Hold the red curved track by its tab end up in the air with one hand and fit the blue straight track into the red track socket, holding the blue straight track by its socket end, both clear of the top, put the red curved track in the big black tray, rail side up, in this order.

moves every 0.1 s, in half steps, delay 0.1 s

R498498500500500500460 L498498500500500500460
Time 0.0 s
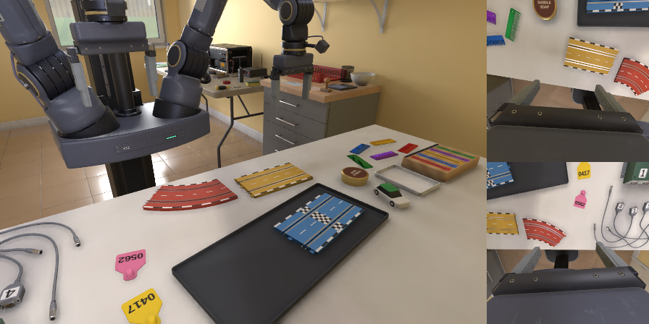C526 R443532383500600500421500438110e372451410 L532553456500600500421500438110e489453508

R504504501500496500460 L496500501498500500460
R516510499498490498460 L496500499496498503460
R532520497498480498460 L493502497495496507460
R550532496496470499460 L491504494494494509460
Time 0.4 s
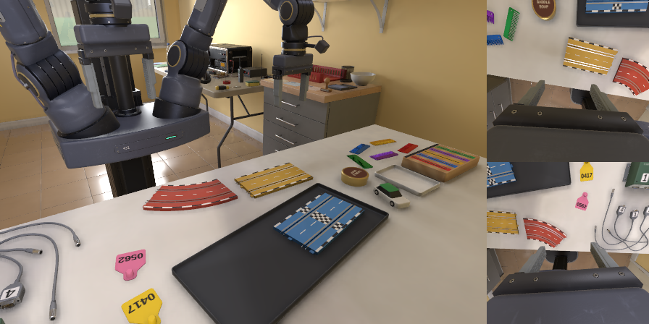C526 R445533383500600499425500434082e374451409 L532553456498600499422498438083e489453508

R560540496496464499460 L489506494492494512464
R565540497495462497460 L489506494490492512500
R565540497495462497460 L489506494490492512500
R564540495493460497469 L489506494490492512500
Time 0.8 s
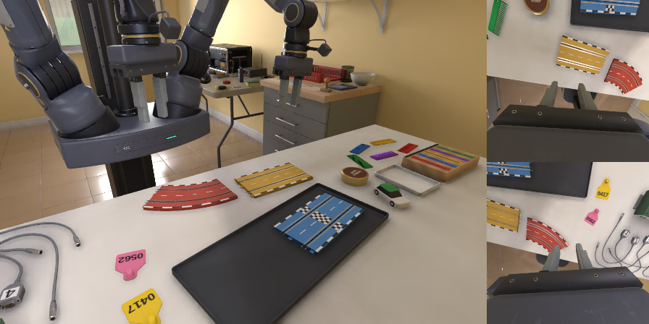C526 R460543382502600497447498415017e388457402 L529555454489599492426486434040e491454508

R564540495493460497500 L488504492490494512500
R564540495495462497500 L489504494490494512500
R564542495495462497500 L487504495490492512500
R564540495495462497500 L489506494490492512500
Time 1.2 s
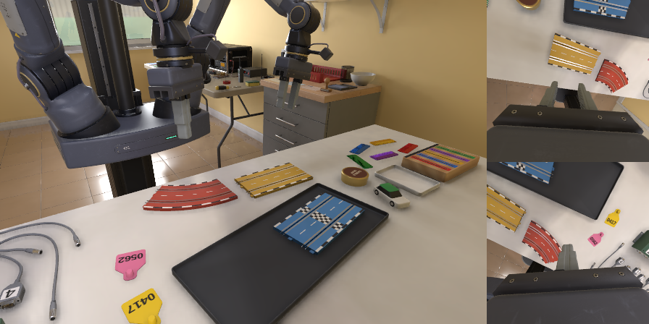C526 R472550380504600494470496405000e397462399 L527556453481597485431476432040e493455508

R564540495495462497500 L488506492490492512500
R564540493493462497500 L488504492490492512500
R564542495493460497500 L486504493490494512500
R565540497495462497500 L487504495490494512500
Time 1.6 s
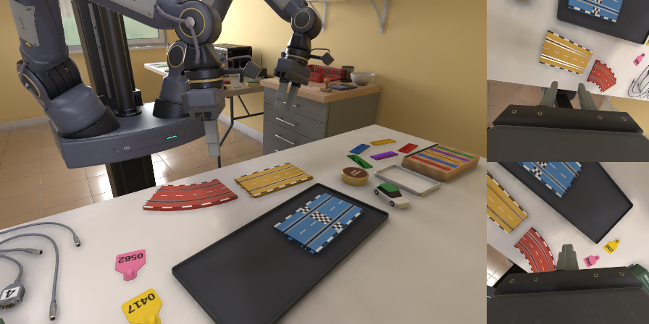C526 R486559379507599492497492400000e409470395 L525557451474594477438465430040e494456509

R567540497495462497500 L488504492490492512500
R564540495495460497500 L488504492490492512500
R564540495493460497500 L488504492490492512500
R562540495493462497500 L489504494490492512500
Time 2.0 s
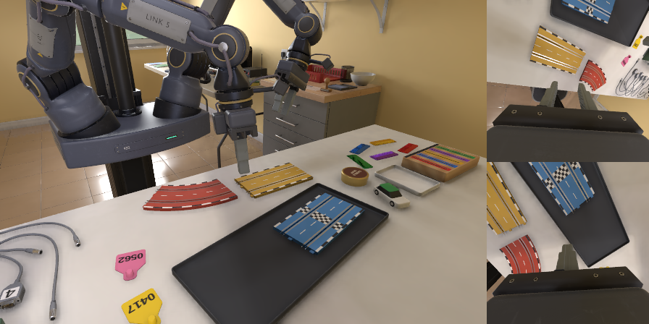C526 R501568378511599492526489404000e420481393 L523558449467589469445455430040e496457509

R562540495495462497500 L489504494490494512500
R564540495495462497500 L489504494490494512500
R567544497495462497500 L486504493490492512500
R567548497493462497500 L486504493490492512500
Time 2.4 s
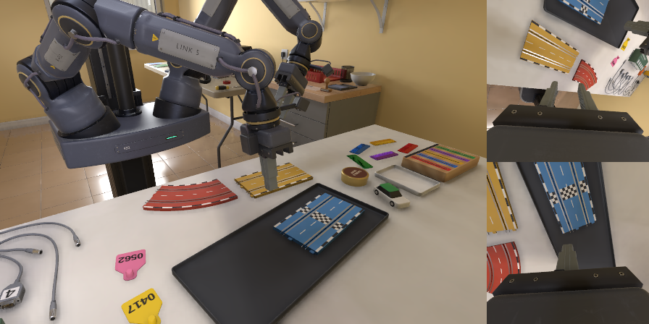C526 R515577376514599492552485416000e431495394 L521559448461583461453446430040e499459509

R552554495495468497500 L488502492492494510500
R538562498497476496500 L491502494492492510500
R522558498498486498500 L491502494492494510500
R508544500498494498500 L491502496493496507500
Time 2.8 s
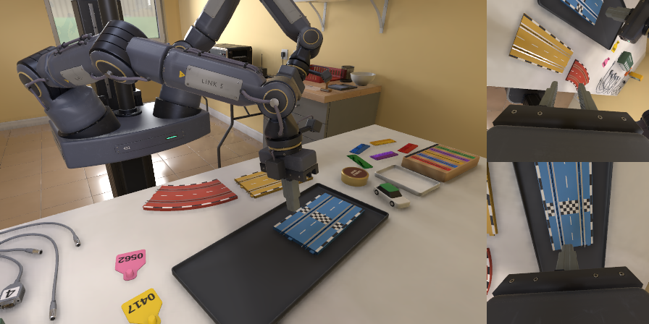C526 R525590376517598493568483429000e440512398 L520560446457577454462438432040e501460510

R500522500 L493500497497498505500
R496508499
hold
hold
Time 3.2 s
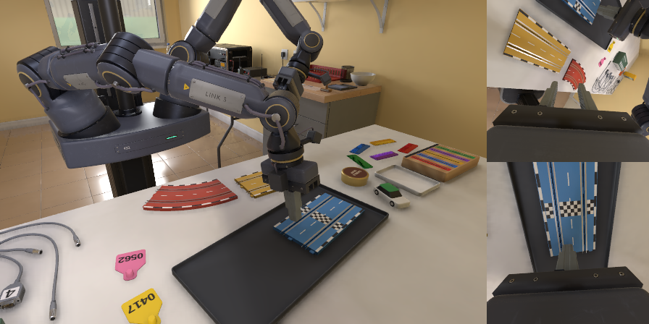C526 R526594375518598492569482430000e442517399 L519561446455575452465435432040e502462510

hold
hold
hold
R494496501 L494496501
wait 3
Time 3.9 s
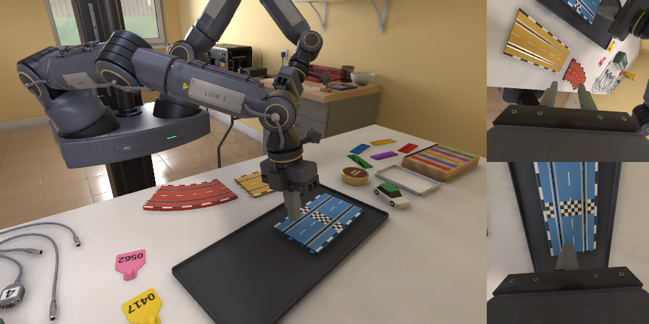C526 R526594376518598492569482430000e442516398 L519561446455575452465435432040e502461510

R496516501
R494532501500500502500
R496534501
R496524501
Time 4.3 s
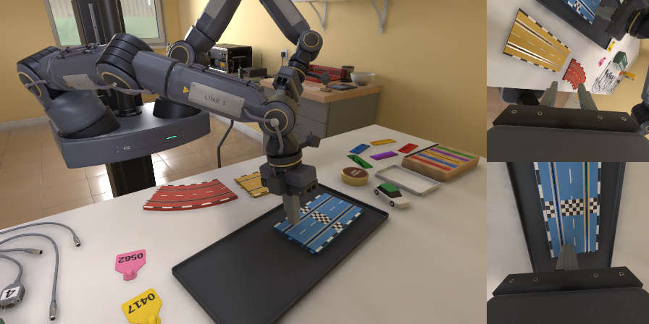C526 R525598376517598492569483430000e442518399 L519561446455575452465435432040e502461510

R487512495500500500500
R475502487503500504500
R456504476504500507500
R443504469504500507500
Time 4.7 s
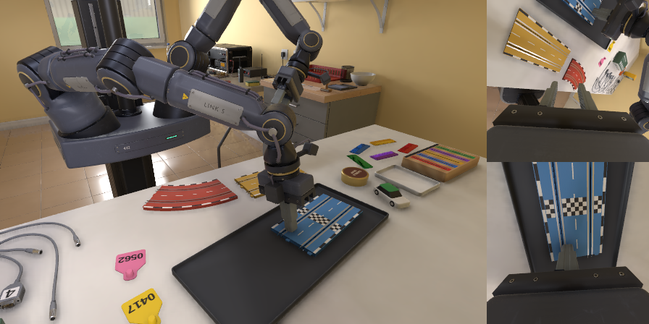C526 R523601374516599493569484429000e441520397 L519561446455575452465435432040e502461510

R433504463504500509500
R431504463504500509500e464488456
R434504465504500511500
R431504461506500511500
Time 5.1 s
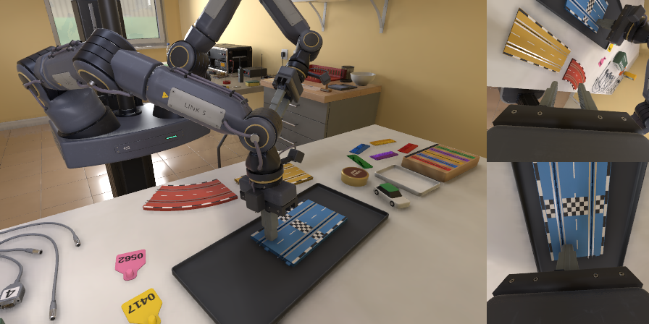C526 R511601367510599495570490429000e435515389 L519561446455575452465435432040e502461510

R433504463506500509500
R436504464504500509500
R449502472504500507500
R463500481503500505500
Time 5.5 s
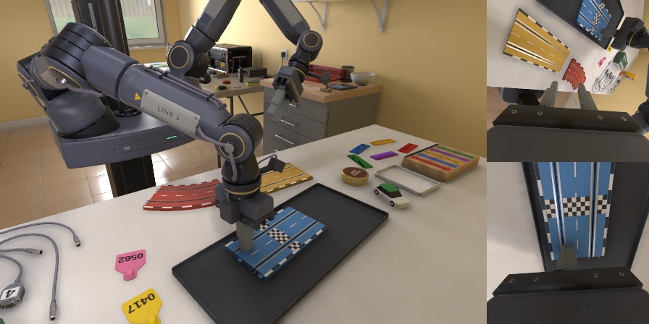C526 R498601360503600499570497429000e427512383 L519561446455575452465435432040e502461510

R480490492
R491480496500500502540
R496480489498500500540
R498488478498500500540
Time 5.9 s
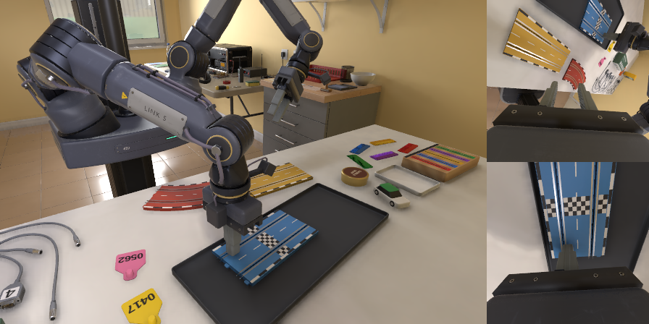C526 R493599357500600500570500429000e425511381 L519561446455575452465435432040e502461510

R495494464500500500540
R495496458502500500540
R495496454500500498540
R497494456500500498532
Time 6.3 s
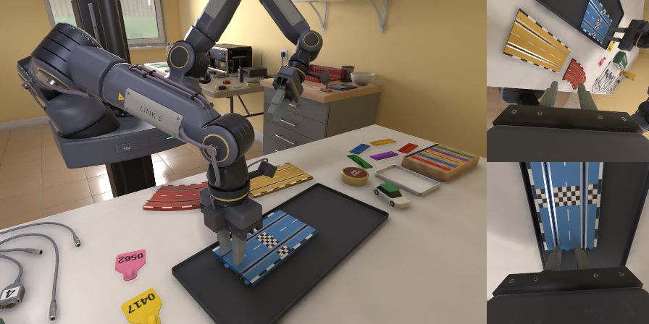C526 R493598350500600500570500429033e425513380 L519561446455575452465435432040e502461510

R496494462
R498496472
R497498484
hold
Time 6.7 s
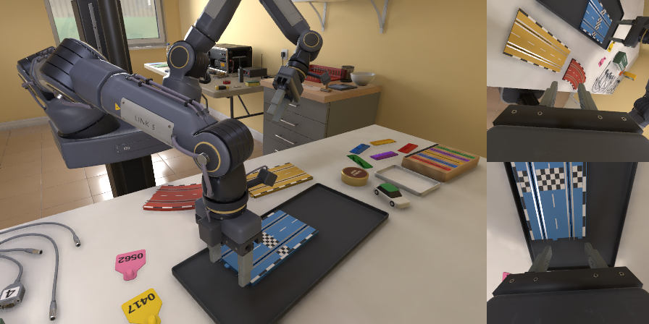C526 R493597342500600501570500429065e427519381 L519561446455575452465435432040e502461510

R498498500
hold
hold
hold
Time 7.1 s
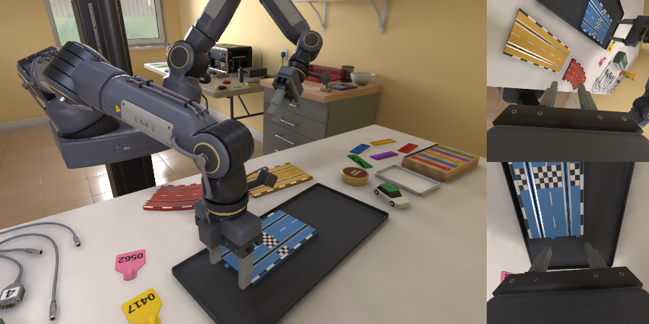C526 R493597342500600500570500429065e427520381 L519561446455575452465435432040e502461510

hold
R496506501
R496512501498502500500
R496516501
R496514501500502500500
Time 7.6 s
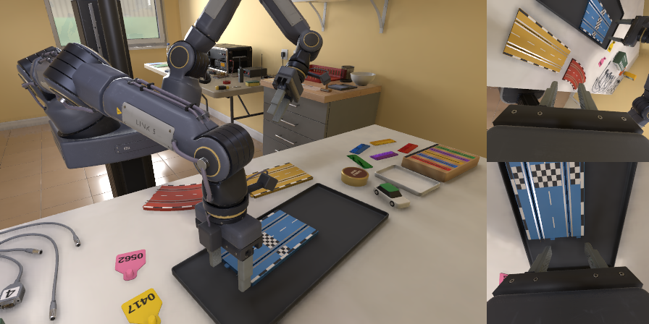C526 R493599342500600499570500428065e427521381 L519561446455575452465435432040e502461510

R496516501
R498514502
R504510507
R504504509
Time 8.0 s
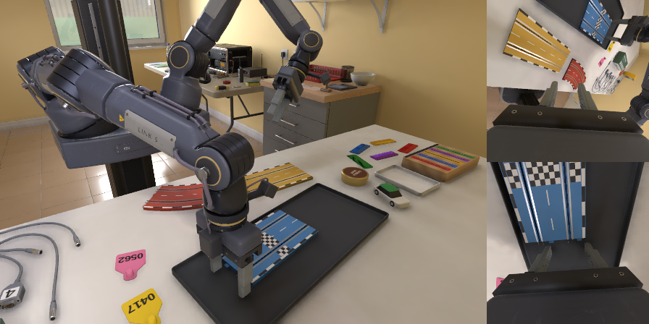C526 R493602342500600500569500428065e428522381 L519561446455575452465435432040e502461510

R500500510
R493498507
R495498507
R500498508
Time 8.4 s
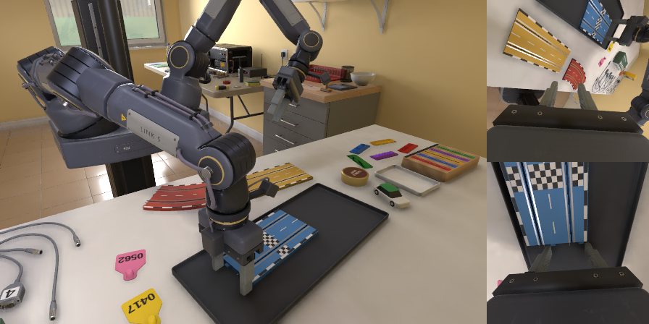C526 R493603343500600500569500428065e428522381 L519561446455575452465435432040e502461510

R504498509
R504500507
R501502504
R498502502
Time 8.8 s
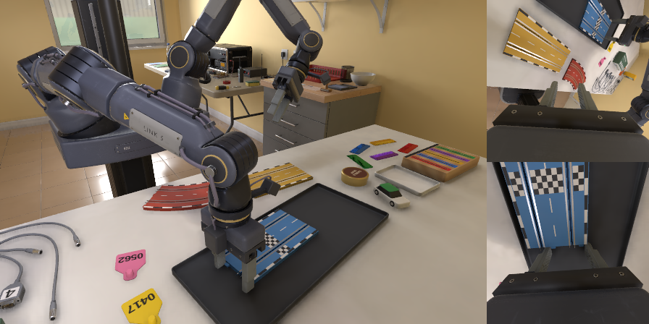C526 R494603345500600500569500428065e428522382 L519561446455575452465435432040e502461510

hold
hold
R498502502500500500488
hold
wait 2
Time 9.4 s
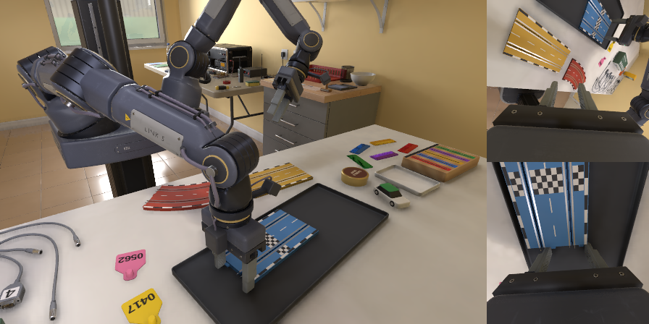C526 R494603345500600500569500428065e429522382 L519561446455575452465435432040e502461510

hold
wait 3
R496496501496500501500 L495500497496498503500
R496488503494500501500 L493500495493496507500
R496472503490500502500 L489504494490492512500
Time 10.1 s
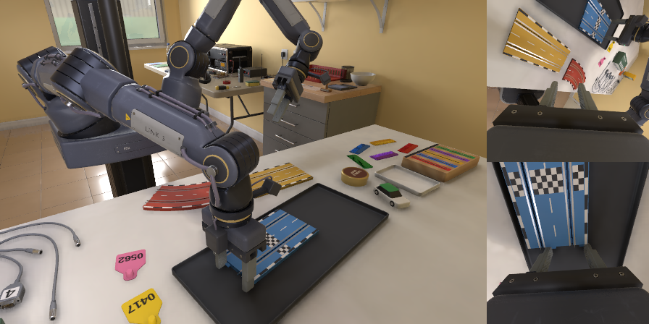C526 R494603345499600499569500428062e429522382 L518561446454574451465435433040e502462510

R497456505484502503500 L486504491487488517500
R497442507478502504500 L483506489484488520500
R498432513475502505500 L485506489484488520500
R497422517469502506500 L485506489486488519500
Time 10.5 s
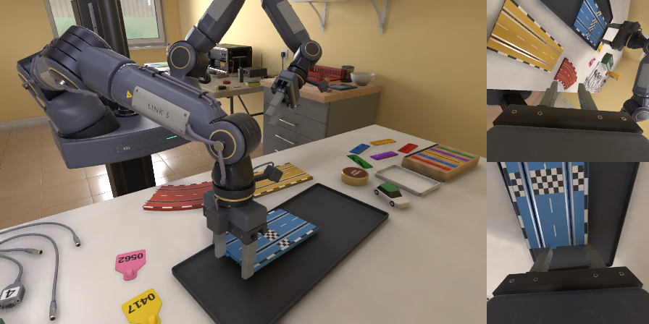C526 R494595346497599488569494428062e428512384 L516562444450564442478425437040e506465511

R495410527465504507500e504420540 L485506489484488520500
R495408536465506509500 L483504489484488520500
R496408540467506509500 L485504489484488520500
R495404536473506508500 L485504489486488519500
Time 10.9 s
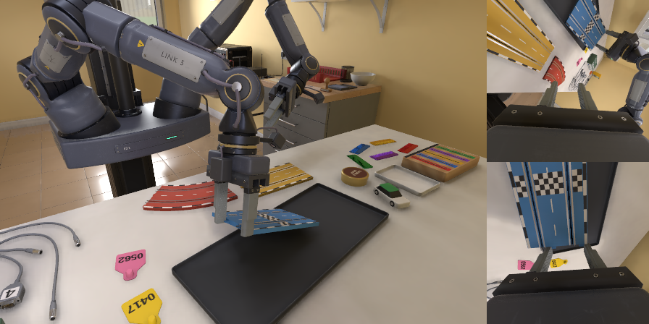C526 R494578351491593465568480429062e429495392 L514563441447549431495417445040e511470513

R492404530482506504500 L486506491486488519500
R480410541495512503500 L485504489484488520500
R463424557505518505500 L485506489484488522500
R446442574514526507500 L487506488484488522500
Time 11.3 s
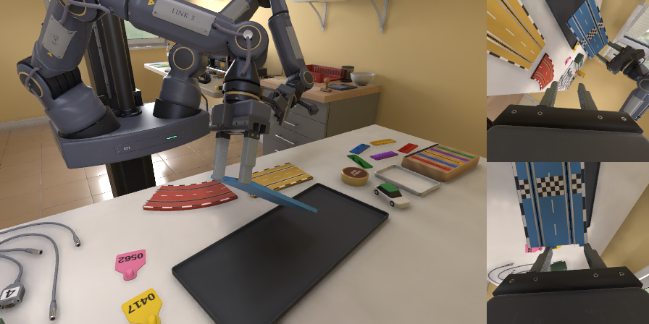C526 R493559358485587453565473429062e428483401 L511565439448533422512412454040e517477515

R437460582520530506500 L488504490486488519500
R434470587522532506500 L488504490486488519500
R432472587524532507500 L486504491484488520500
R433470589524534507500 L488506490484488520500
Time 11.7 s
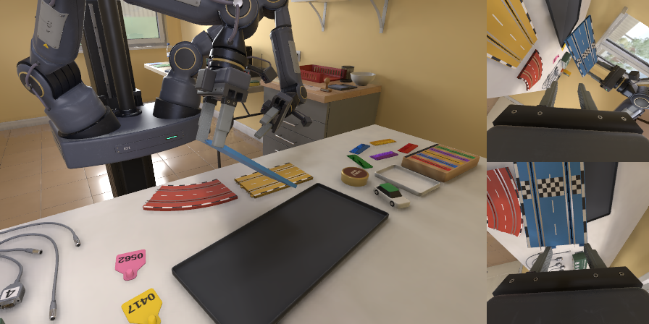C526 R481549375473591467550484415062e422474404 L509566437451517414529411466040e522485517

R435470589524534507500 L488506490486488519500
R435470589524532505500e460472494 L488504490486488519500
R436470587524530505500 L488504492486488519500
R442472577522528506500 L488504492484488520500
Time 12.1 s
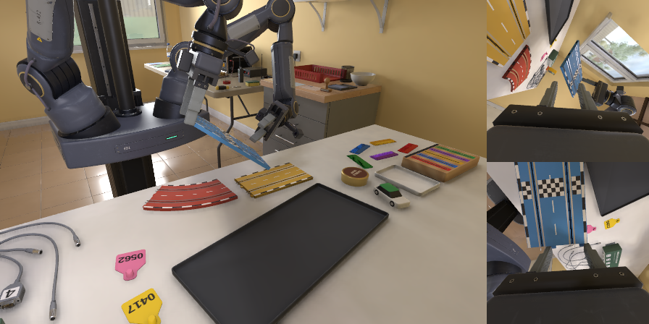C526 R468543394464593489529500404062e414466405 L507567435458500409544413479040e527495519

R454478565517524505500 L490504492485488517500
R468484545513518503500 L493504493489490515500
R479490527509510502500 L493502495492494510500
R488494513506504501500
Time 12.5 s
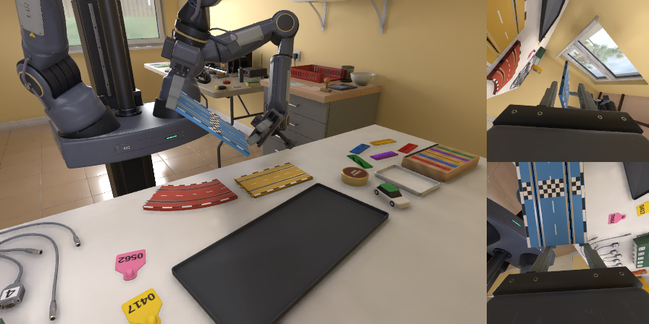C526 R459538407461592506512512401062e407462405 L505568433466486407557418492040e531506521

hold
L498498500500500500500
R498500500
hold
hold
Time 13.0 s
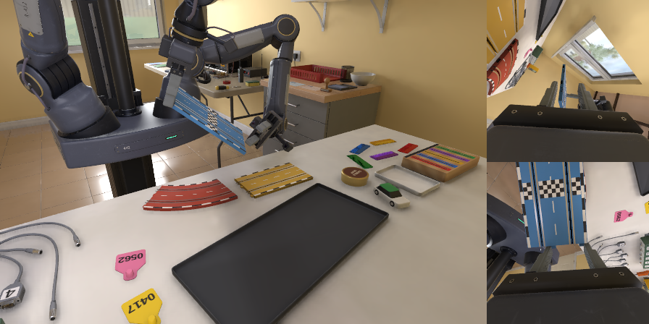C526 R458538409461591510510515402062e406461405 L505569433468483407559419494040e531508521

hold
R498500500
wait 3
L488504492499498504500
L480510482500498508500
L473510467500498510500
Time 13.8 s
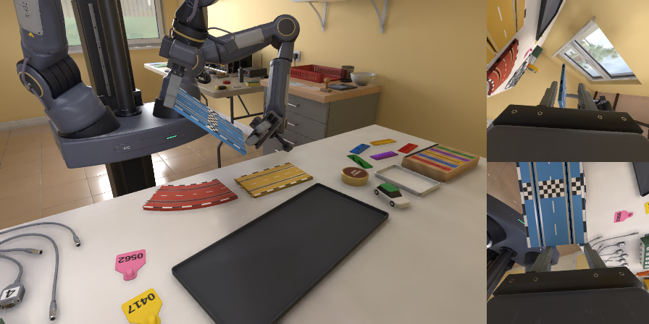C526 R458538409461591510510515402062e406462405 L504569431469482407560420495040e532511520

L471506457498498511500
L473498450
L479490449500500502500
L482486451
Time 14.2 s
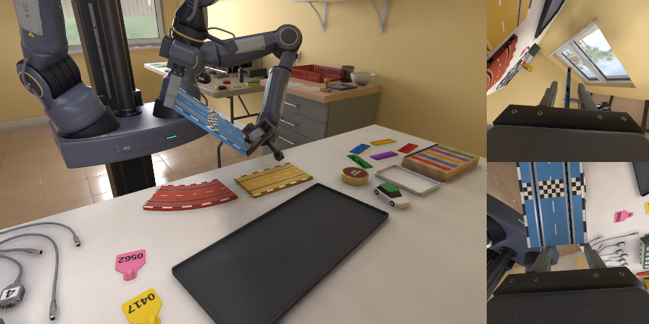C526 R458538409461591510510515402062e406462405 L499571424471480407565424496040e534516516

L482488453
L486490462
L488492472
L493496487
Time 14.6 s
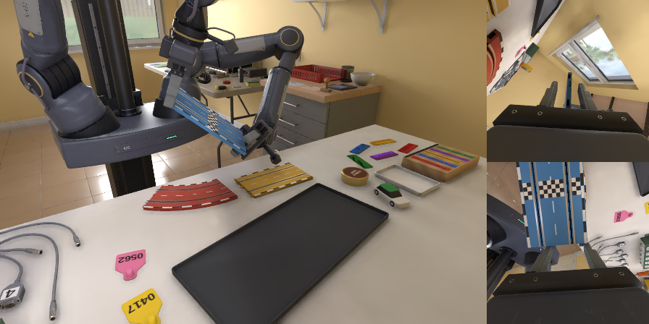C526 R458538409461591510510515402062e406462405 L496568414470480407565424495040e534517510

hold
L498498500
L498498500500500500460
hold
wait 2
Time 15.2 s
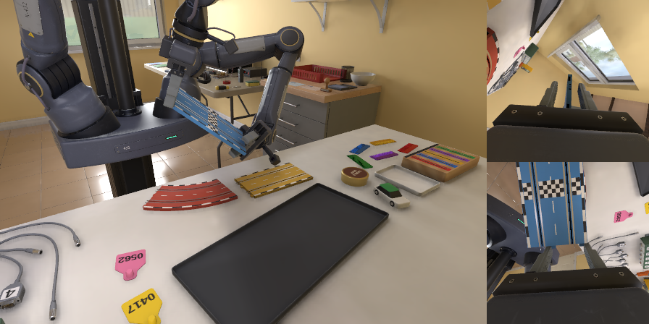C526 R458538409461591510510515402062e406462405 L496568412470480407565424495040e534517509

hold
hold
hold
hold
